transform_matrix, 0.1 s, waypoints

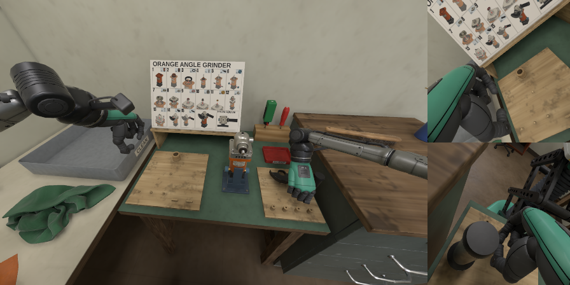R 431 -311 32, -1 -11 -99, -99 17 -1, 0, tips 18 38 106, 19 52 108, 6 44 68, -10 41 60, -22 41 55. L 470 225 243, 0 0 -100, -100 9 0, 15, tips 17 -26 106, 17 -69 107, 6 -44 74, -10 -40 66, -21 -39 59. Base. Head 0 31. Camera 154 0 515, 77 0 -64, 0 -100 0
right matrix: -0.170 -0.985 -0.011 0.431 -0.980 0.170 -0.105 -0.311 0.106 -0.007 -0.994 0.032; gripper: 0.000; thumb: 0.018 0.038 0.106; index: 0.019 0.052 0.108; middle: 0.006 0.044 0.068; ring: -0.010 0.041 0.060; little: -0.022 0.041 0.055
left matrix: -0.095 -0.996 0.001 0.470 -0.996 0.095 -0.003 0.225 0.003 -0.001 -1.000 0.243; gripper: 0.015; thumb: 0.017 -0.026 0.106; index: 0.017 -0.069 0.107; middle: 0.006 -0.044 0.074; ring: -0.010 -0.040 0.066; little: -0.021 -0.039 0.059
base: 0.000 0.000 0.000
head: 0.000 0.549

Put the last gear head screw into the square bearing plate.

right matrix: -0.256 -0.966 -0.020 0.434 -0.961 0.257 -0.105 -0.287 0.107 -0.008 -0.994 0.044; thumb: 0.018 0.040 0.105; index: 0.020 0.050 0.106; middle: 0.006 0.044 0.067; ring: -0.010 0.042 0.060; little: -0.021 0.040 0.054
left matrix: -0.101 -0.995 0.002 0.470 -0.995 0.101 -0.002 0.226 0.002 -0.002 -1.000 0.243; gripper: 0.016; thumb: 0.017 -0.025 0.106; ring: -0.010 -0.040 0.065
base: 0.000 0.001 0.000
head: 0.014 0.553
